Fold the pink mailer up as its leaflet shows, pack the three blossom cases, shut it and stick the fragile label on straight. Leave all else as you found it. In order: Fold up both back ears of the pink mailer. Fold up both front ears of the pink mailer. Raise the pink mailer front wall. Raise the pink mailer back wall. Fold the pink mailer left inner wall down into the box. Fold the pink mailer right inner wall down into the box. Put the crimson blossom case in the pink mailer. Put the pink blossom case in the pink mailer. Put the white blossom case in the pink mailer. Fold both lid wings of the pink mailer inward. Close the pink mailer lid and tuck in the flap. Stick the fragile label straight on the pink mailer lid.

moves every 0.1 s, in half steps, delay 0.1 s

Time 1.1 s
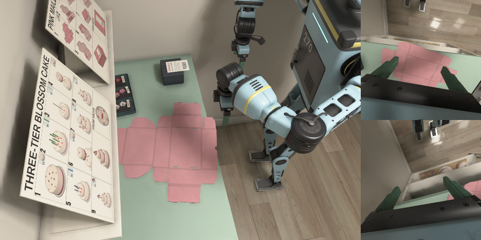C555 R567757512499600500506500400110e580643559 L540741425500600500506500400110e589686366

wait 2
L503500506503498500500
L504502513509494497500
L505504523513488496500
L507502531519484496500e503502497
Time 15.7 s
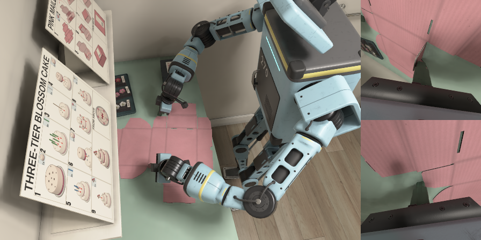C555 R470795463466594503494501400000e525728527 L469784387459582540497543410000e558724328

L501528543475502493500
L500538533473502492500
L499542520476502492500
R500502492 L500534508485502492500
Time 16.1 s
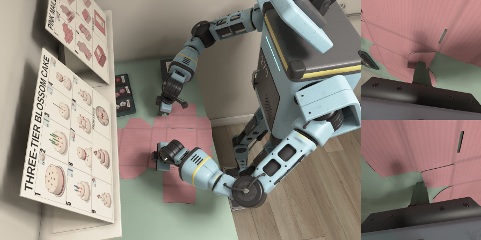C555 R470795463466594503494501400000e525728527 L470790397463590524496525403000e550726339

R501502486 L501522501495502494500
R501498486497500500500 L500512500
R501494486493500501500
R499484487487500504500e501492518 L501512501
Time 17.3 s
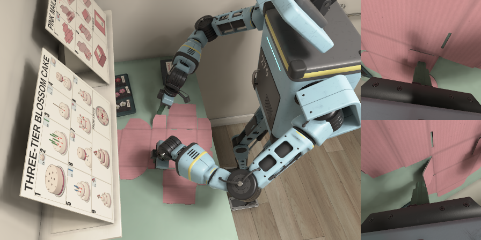C555 R471785456457586474495469405000e530728538 L469793397466592520496520402000e548726341

R497492456480500502500
R496502452494500500500
R495510447511500498500e477498440
R496522449523498495500e470490424
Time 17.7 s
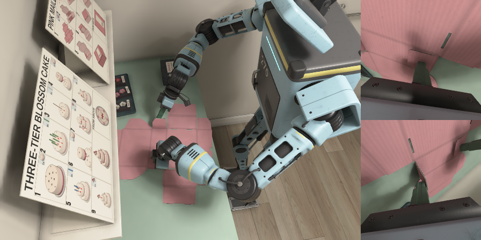C555 R470783447455581464495457410000e530731534 L469793397466592520496520402000e548726341

R495528456526496492500 L503510503
R495538469524496491500 L503504503
R497540479523498490500 L503498503501500501500
R499526490
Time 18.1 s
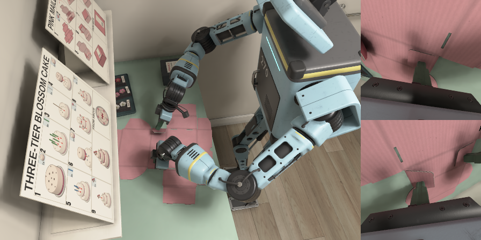C555 R469790437461590479495475403000e525730514 L470793397466592520496520402000e549726340

R500502497504500499500 L501492501501500501500
R500464503505500506500 L500462500498498507500
R501430504508502512500 L502428496494498514500
R510414507511502515500e482464516 L507412490490498515500e506462465
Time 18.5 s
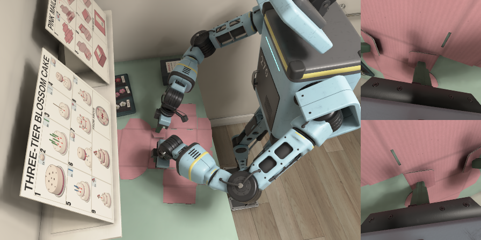C555 R469787436460590485495481402000e523727514 L470787397462590519496519402000e550724337

R522422515511502512500e485466519 L519420482491498511500e508462462
R550452527508502500500e495482532 L548452469493498501500
R578484540507500490500e504498543 L574484453492500491500
R593502547508500485500 L588502445492502486500
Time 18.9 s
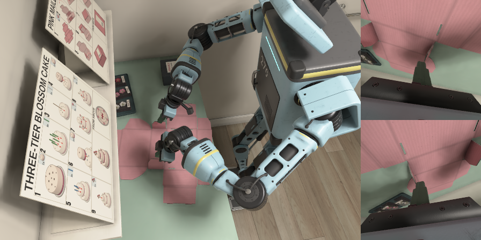C555 R477773441456589492494488401000e522723520 L477773392457589513496512401000e555717327

R594504549508500485500 L588502445492502486500
R594504549508498485500 L588504445492500486500
R596506547506498483500 L591506445494500484500
R596504547506500483500e516506540 L591504445494502484500
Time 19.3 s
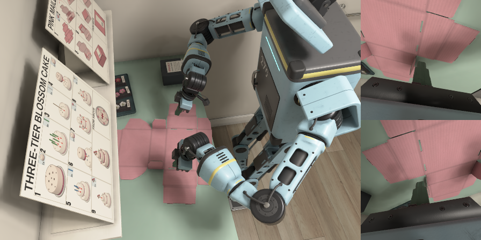C555 R497773451465594496494494400000e525725530 L496774380466594507497507400000e567714316

R596504547506500483500e514504536 L590502444492502486500
R594504549508498482500 L590504444492500486500
R589506546508498485500 L584504449494500484500
R557502529505500490500 L551500469496502490500
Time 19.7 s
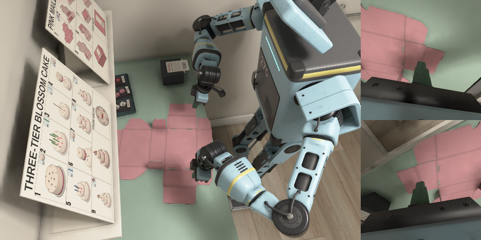C555 R517774461476597500495499400000e529727538 L516774368476597502496501400000e580708308

L517502489
L500502497499500499500
R499502499 L497502500
hold
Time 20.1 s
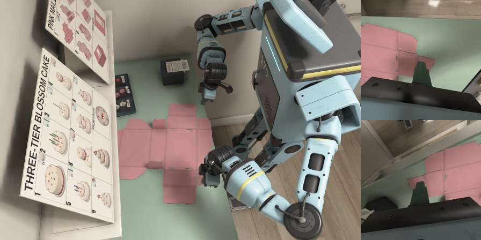C555 R522774463479598501494500400000e529727539 L520774365479598501496500400000e581707307

hold
hold
R500540500501498504500 L499538501500500506500
R499576499501498510500 L497576503501500510500e503524506
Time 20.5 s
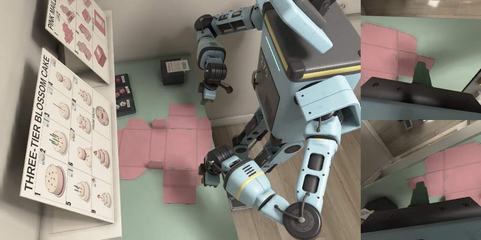C555 R522774463478598501495500400000e530729539 L520775365478598501496500400000e581709307

R500588500500498511500 L500590503501500513500e504530507
R499578499500498511500 L497576503501500513500
R500554500500498508500 L500554503501500507500
R501530499e506506497 L500530503
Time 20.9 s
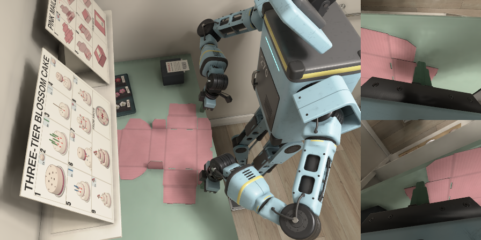C555 R522791463471596502496500400000e534734538 L519791366471596501496500400000e582714309

R499518499 L500520503500500503500
R500516497 L500518503
R501512499500500500500 L501512501
hold
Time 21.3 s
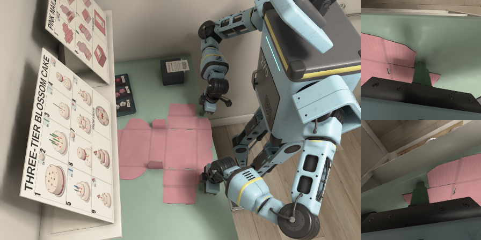C555 R521795463469595501496500400000e535735538 L519795366468595501496500400000e582716310

hold
R502508490 L504506519
R501504480 L503504533
R502504479 L502502534
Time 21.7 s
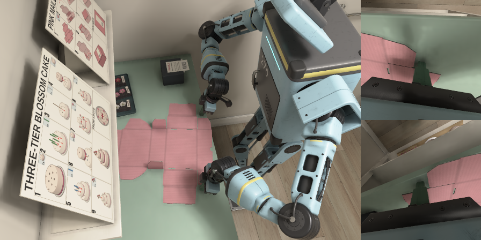C555 R521795462469595502496501400000e534736536 L519795368469595500496499400000e581717311

hold
R499504490 L498498510506500500500
L498492510508500500500
L500484511514502498500
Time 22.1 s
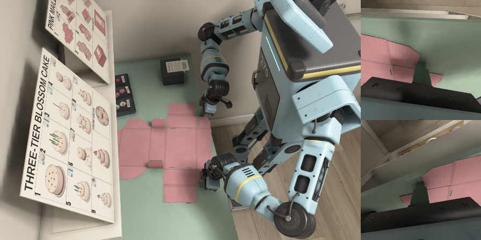C555 R522795461469595503496502400000e534736536 L520795370469595500497499400000e580718311

L499476514519502496500
L499474517526502495500
L501472521530502494500
L502472528533502494500
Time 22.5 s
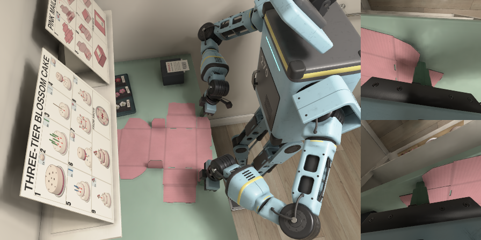C555 R522795461470595503496502400000e534736536 L519790371472595514496513401000e584713308

L500474533531502495500
L501478540531502495500
L501482545531502495500
L499488540526500495500
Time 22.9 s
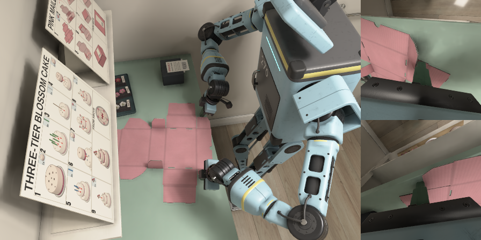C555 R522795461470595503496501400000e534736535 L520785376475592532496532405000e585711307

L500492538520500498500
L501502545506500500500
L501512551489500502500e462524521
L502522550479500503500
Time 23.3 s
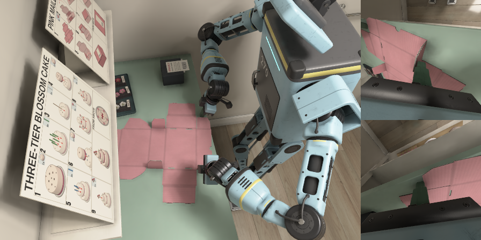C555 R522795460470595502496501400000e534736535 L520784386476588542496542409000e581715309

L501528543474498505500
L502538531474498505500
L501540521477498508500
R499504490 L500532508487498507500
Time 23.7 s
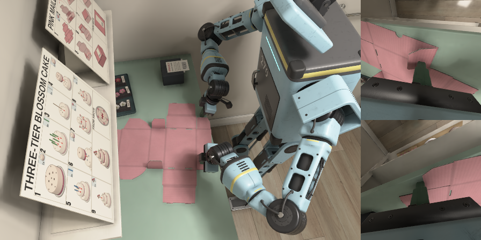C555 R522795460470595502496501400000e534736535 L520791395472593525496525403000e573723317

R498502486 L500522503
R498500486497500500500 L499512499
R499494487493500501500 L500512500500500500500
R499484487486500499500
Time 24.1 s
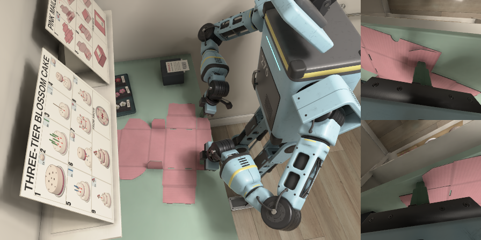C555 R522795460470595502496501400000e534736535 L520793396470593521496521402000e573725318

R498476486479500498500
R498472480475498496500
R498470477470498495500
R498470472468500497500
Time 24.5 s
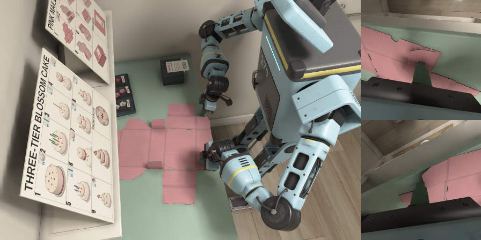C555 R521791459471595492496490401000e535735540 L520793395469593520496520402000e573725318

R498472466468500497500e510492529 L501510501
R499474460468498497500
R499478455469498496500
R497488459473500498500
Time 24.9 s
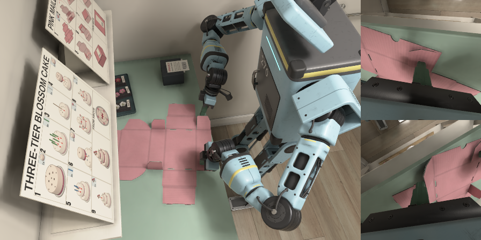C555 R521785453473592471497469405000e538733546 L520793395469593520496520402000e573725318

R496494457480500499500
R497504453496500501500
R498510448510500502500
R496520449521500502500e469512414
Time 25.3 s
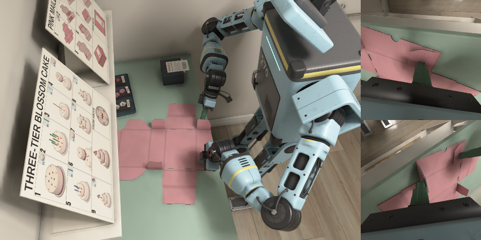C555 R521784443473588461497459409000e537737538 L520793395469593520496520402000e573725318

R497528456527502502500e471508410
R500536467527502505500 L500504503
R499540479522500506500 L500498503502502496500
R500526492514500503500
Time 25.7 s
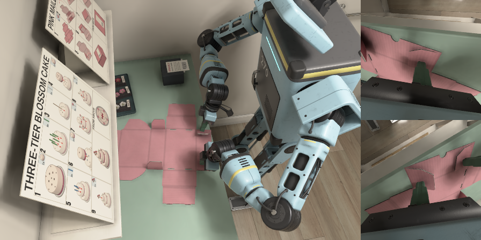C555 R520791434470593478496476403000e533740521 L520793395470593521496521402000e573725318

R500502500 L499492501
R500466503503500494500 L499462499496500496500
R500432503506498489500 L499430496492502491500
R497414503509498486500e467458485 L499414496491502487500
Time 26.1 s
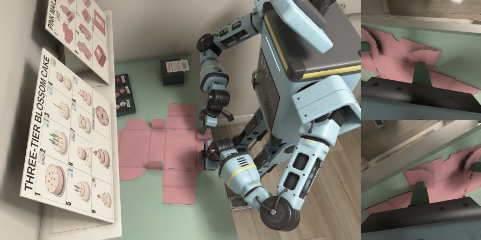C555 R520788434472594483496481402000e530737519 L520787395473594519496519402000e571721318

R498418504510498488500e468458483 L500418497491502487500
R501448501506498492500 L501448499
hold
R500500500 L501500499
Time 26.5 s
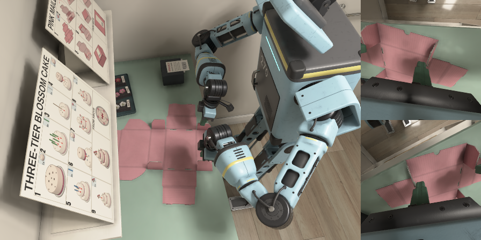C555 R521774434479597487496486401000e526732517 L520774394479597515496514401000e567717318

hold
hold
hold
R501502501 L499502501
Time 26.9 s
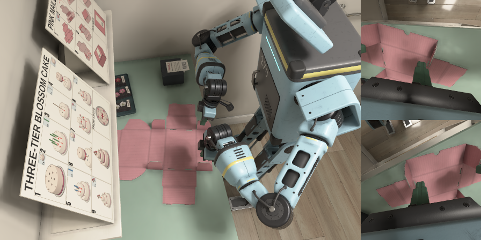C555 R520774434479597488496486401000e526732517 L520774394479597515496514401000e567716318

hold
R500502500
L500502500
R500502500
hold
R481500504500492500540 L503500503499508499540
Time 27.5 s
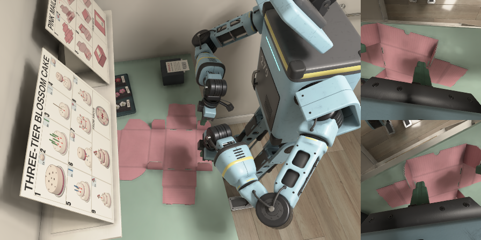C555 R520774434479597488496486401000e526732517 L520774395479597515496514401000e566717318

R452500510503476500540 L505502509496524498500
R427500513506466500540 L505502512493534498500e481490506
R420500514507462499540 L507500513493538498500
R423500514507462499540 L508500512493538498500
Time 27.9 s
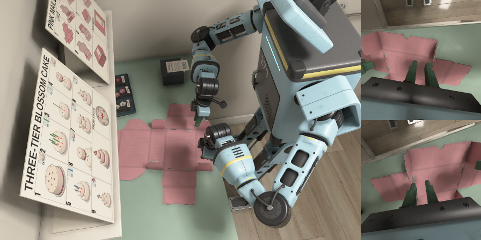C555 R509774436482598487515490402038e523726520 L521774396483597515478511403035e563715319

R425498513506462500535 L509500513493538498500
R430500513506462500500 L512502519494538497500
R439500513507462502500e486470497 L512500524493538498500
R450500511507464502500e488472492 L515500527493538498500
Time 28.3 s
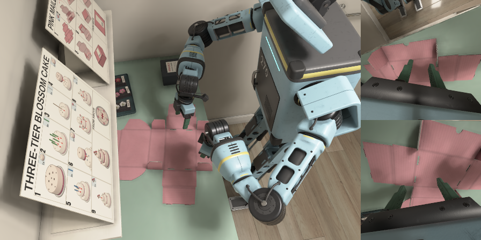C555 R495774439486598488539494408080e521722520 L523774399488598514454507411040e561715321

R457500507506464500500 L517500533494538500500
R464502506507462499500 L520502536494536500500
R466500507507462499500 L521502538493538498500
R464500509506462500500 L518500537493538498500
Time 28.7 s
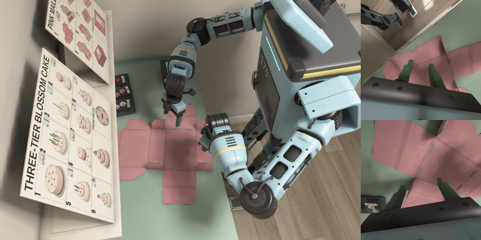C555 R486774441490599489563498422080e519717518 L527774406492599512431503427040e555716326

R464500509507462502500 L520500539493538498500
R469500507507462502500 L521502543494536497500
R474500505506462500500 L524500546494536497500
R477500505507464499500 L525500550493538498500
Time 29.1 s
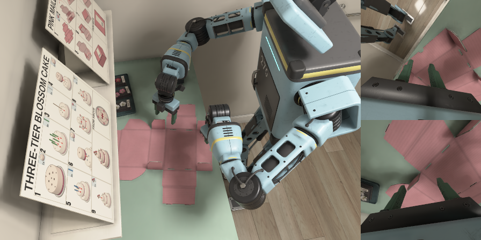C555 R478774443493599492582501443080e517714515 L531775415496600509414501450040e548717334

R480500505508464500500 L526502555494538500500e460500559
R481500506507462502500 L528502559494536500500
R483500505506462500500 L529500558493536498500
R481498504507462499500 L530500559493538498500
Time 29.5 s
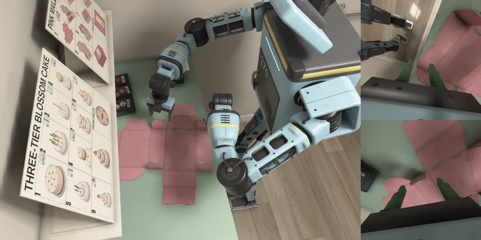C555 R474774444495600496595503468080e516712511 L537775427499600505403500476040e539717347

R483500505507462499500 L528500559493538498500
R487500504506472500500e498486486 L521500543496530498500
R493500501 L509500522
hold
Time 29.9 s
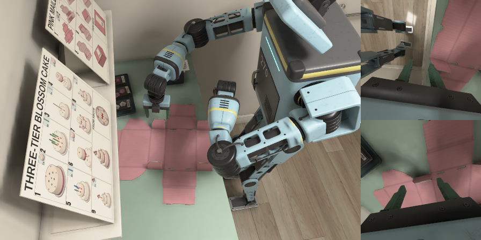C555 R471774445497600500600503494080e516709508 L543775438501600500400501502040e534718362

R501502499500500500500 L501502499
R500500500
hold
hold
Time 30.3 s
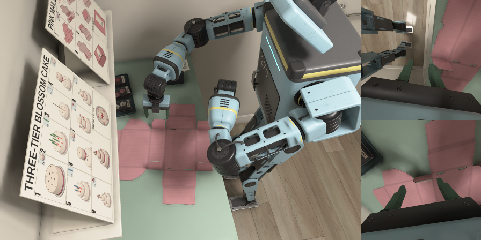C555 R470774445496600500600504495080e516709507 L543775439501600500400501503040e534718362

L500498500
hold
hold
hold
R499542496502498496500 L499518499
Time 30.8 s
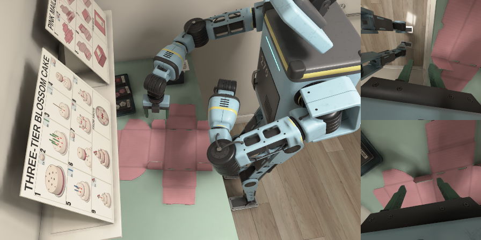C555 R470774445496600500600504495080e516709507 L543775439501600500400501503040e534718362

R497584491500498492500 L500534497
R500596492 L499542496
R499576499 L499540496500500503500
R500552500 L499538499
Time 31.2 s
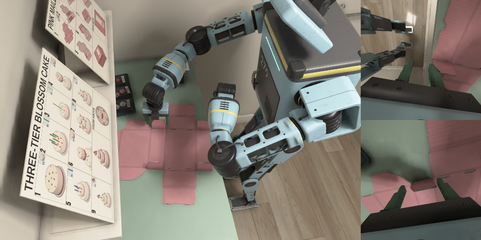C555 R470789444501600500600499496080e519717500 L543782438501600500400501503040e535721362

R501530501 L499536499
R500516500 L497534500
R500514500 L497530500
R500516500 L492518500
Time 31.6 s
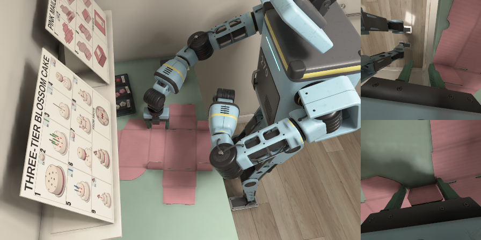C555 R470795444500600500600500496079e520719498 L542789438500600500400500503040e537725362

R500518500 L483504499
R500520500 L480496499
L482490501500500506500
L479484501501500518500
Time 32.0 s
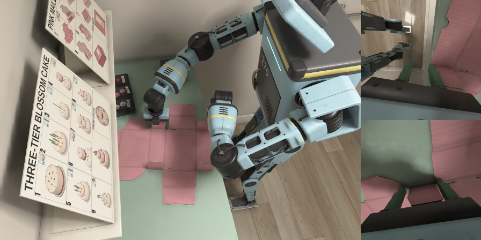C555 R470795444500600500600500496079e520719497 L540790438500600500400500503040e537724362

L473478500502500531500
L465476500501500540500
L457478501501500543500
L452482501501500543500
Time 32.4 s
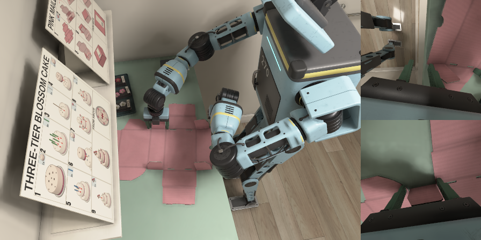C555 R470795444500600500600500496079e520719497 L536786438478597500403478504038e536722363

L452488501501500543500e491490511
L453494500501498543500
L455498501501498540500
L457498501502500531500
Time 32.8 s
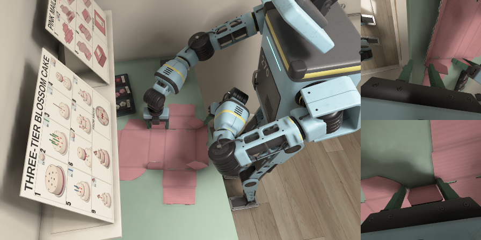C555 R470795444500600500600500496079e520719497 L529783439449586501414449503039e535722366

L456494500501500521500
L455490498
L456486497499500499500
L459486497500500492500
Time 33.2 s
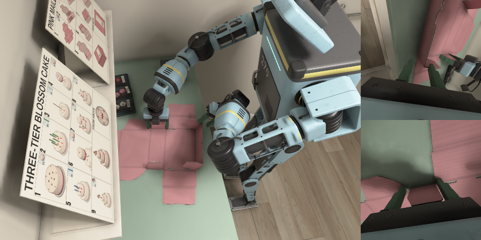C555 R470795444500600500600500496079e520719497 L521781439439579502421439503040e534720365

L461488493500500492500
L468494480501500486500
L471498469501500480500
L476508468509504475500
